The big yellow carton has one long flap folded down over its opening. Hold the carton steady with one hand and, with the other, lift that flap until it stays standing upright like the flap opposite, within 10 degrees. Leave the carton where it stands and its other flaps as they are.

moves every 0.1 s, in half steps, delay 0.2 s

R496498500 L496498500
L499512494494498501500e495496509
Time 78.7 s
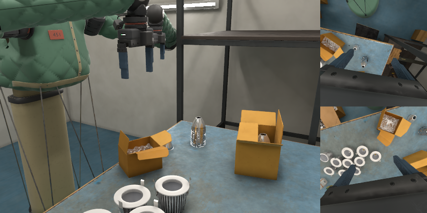C518 R483536443500600500553500585110e370496387 L495544579499600500553500584110e513528697

L506534483484494500500e483496526
L507560473476492501500e472504537
R498496500 L504578469470490501500e462516539
L502586468468490502500
L498590468468490500500
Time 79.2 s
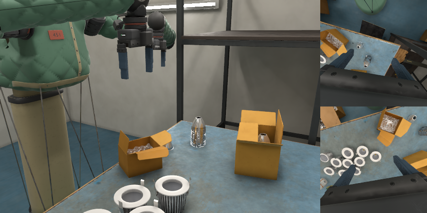C518 R483536443500600500553500585110e370496387 L496559573499598482548517586110e507528706

L498590466468490500500
R496498498 L500590466468490502500
L504588465468490502500
L506590465468490500500
L504584467468490500500
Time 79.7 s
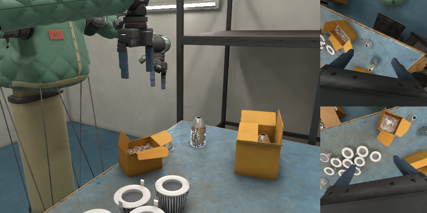C518 R483536443500600500553500585110e370496387 L497581565500590457540539583110e496532715

L502576470468488502500
L501560476472490501500
L500544482478492501500
L501526490486496500500
L497510494
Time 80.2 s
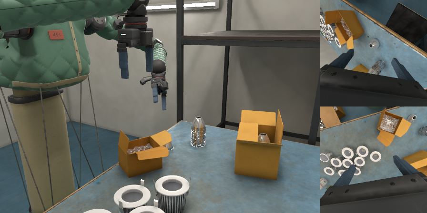C518 R483536443500600500553500585110e370496387 L499601558504575434532561572110e489540718

L498500498
hold
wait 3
L496494498
hold
hold
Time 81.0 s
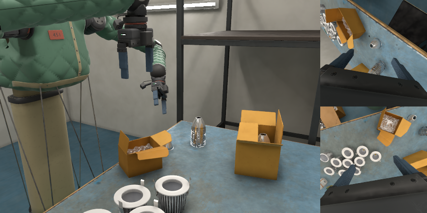C518 R483536443500600500553500585110e370496387 L499601558504574433533562571110e488541719

hold
hold
Le487530495
Le477544497
Le473550495
Le473550493
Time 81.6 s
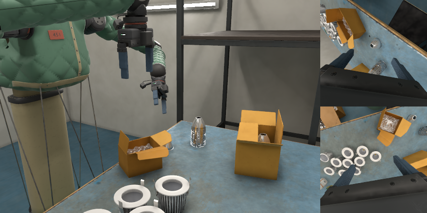C518 R483536443500600500553500585110e370496387 L499601558504575433533562571110e485545719

Le469554492
Le467558490
Le466558488
Le464562486
Le462562484
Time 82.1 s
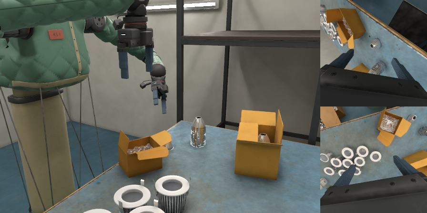C518 R483536443500600500553500585110e370496387 L499601558504574433533562571110e476557719

Le457566481
Le455566477
Le455568475
Le454568471
Le452568467
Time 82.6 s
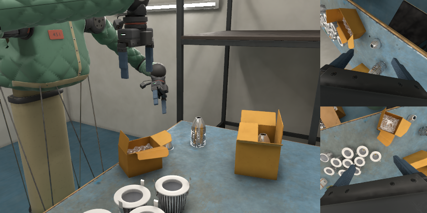C518 R483536443500600500553500585110e370496387 L499601558504574433533562571110e464572716

Le449568464
Le451568459
R498498500 Le451568455
Le450564453
Le450562449
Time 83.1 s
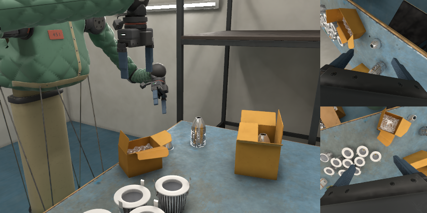C518 R483536443500600500553500585110e370496387 L499601558504574433533562571110e449589708

Le449562445
Le451560441
Le452558437
Le452556433
Le454550433
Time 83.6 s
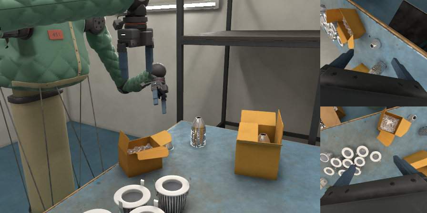C518 R483536443500600500553500585110e370496387 L499601557504574433533562571110e434605694

Le453546429
Le455546425
Le457544422
Le459540422
Le460534420
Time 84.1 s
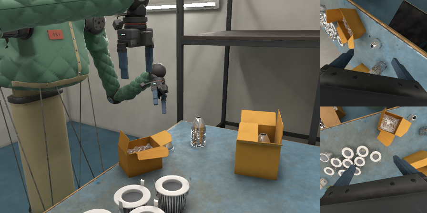C518 R483536443500600500553500585110e371496387 L499601557504574433533562571110e420617677

Le462532416
Le464528416
Le466526413
Le468522411
Le474518418
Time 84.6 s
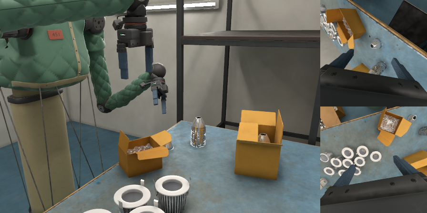C518 R483536443500600500553500585110e371496387 L499601557504574433533562571110e407625655

hold
Le502504480
hold
hold
hold
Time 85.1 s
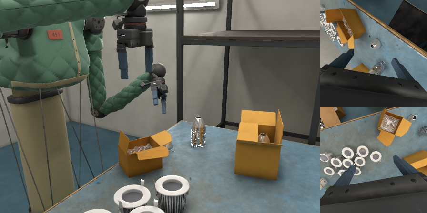C518 R483536443500600500553500585110e371496387 L499601557504575433533562571110e402627645

R502498504500502500500 L502498502500498500495
R518504514500510500500 L520500496498498500500
R539512526500518500500 L541500489494498501487
R563522537498524502500 L565500486494498503500
R576528546498528502500 L581500485494498503491
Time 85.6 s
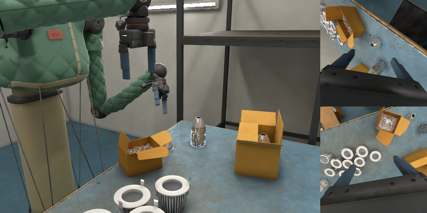C518 R488538446500600500561500579110e375497389 L505601555505573432531564570097e406627643

R578530549498530502500 L585496484492496501500e572502459
R576528550498530502500 L583492484492496501492e569500456
R574526546498528500500 L581488485494496501500e574494459
R576526548500528500500 L583484486494496501491e576490465
R576530546500530500500 L583484488492496501500e574490465
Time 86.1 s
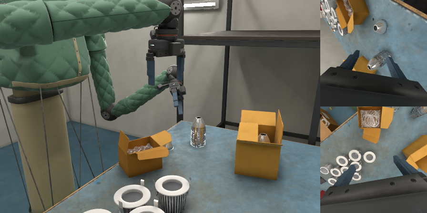C518 R508546457497600499579503561110e399500397 L526601551505569428528568568080e424627634

R580532545498530500500 L585484488492496501492e576488465
R578532543498528500500 L583484488494496501500e575484467
R576530544500528500500 L581482489494496501492e575482469
R576532544500528500500 L581480489494496501500e575480467
R577534541498530500500 L583480486494496501491e575476467
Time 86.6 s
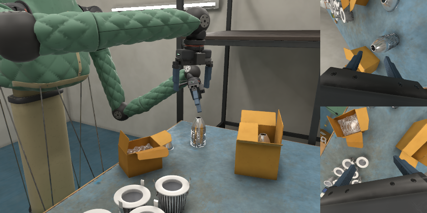C518 R532556470495600500594505535110e420505410 L551597547506564424525573564055e442624626

R575534538498528500500 L581480487494496501500e571474468
R573536538500528500500 L579480487492496501492
R573538538500528500500 L579478487492498501500
R573538536498528500500 L581478487494498501496
R575542536498530500500 L583480484494496501500
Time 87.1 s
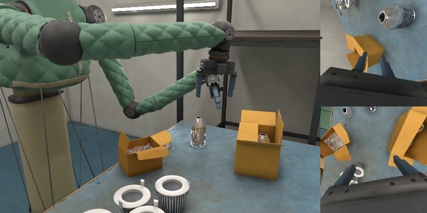C518 R553567481493600501599507508110e439510427 L574592543507559420522577559034e460618619

R574544532498530500500 L581482485494496503500
R571548526500528500500 L579484483494496503500e566460464
R567550524500528500500 L578486479494496501500e564458460
R558552517498530500500 L571492474494496501500
R550550510498528500500 L561500473494496501500
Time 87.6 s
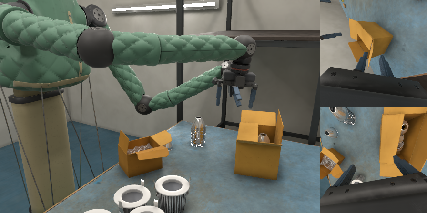C518 R572580488492600502598509484110e455515449 L595589539508555417519581556034e477608611

R535542504498522498500 L537508476496496500500
R520530500500516498500 L518512480496496500500
R507514495 L505508487
hold
hold
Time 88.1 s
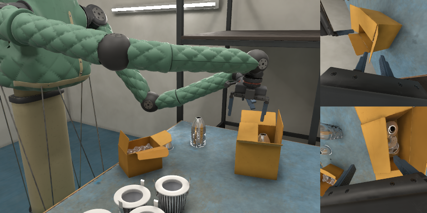C518 R582590490491600503594509466110e461519463 L605592533509552415516583553034e482604607

hold
R496506500 L501508478500500498497
R496516502500502500500 L505520453502500498494
R498526502 L507530435502500498495
R498528500 L508532431500500498494
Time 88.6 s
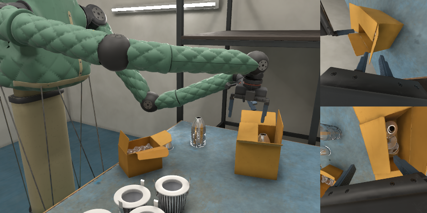C518 R582592490492600503593509466110e461520463 L606595529510552415517583553028e483604604

R496532500 L504534433
R494530503 L501530441500500500494
R494526503 L501522458
R496522500 L501512472500500498494
R496520498 L498506482
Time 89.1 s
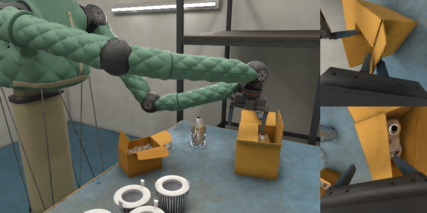C518 R582602490492600503593509465110e462524467 L608604512510552415518583553010e484601596

R494516501 L499502490
R494512501
R496508498 L498498498
R496502498
hold
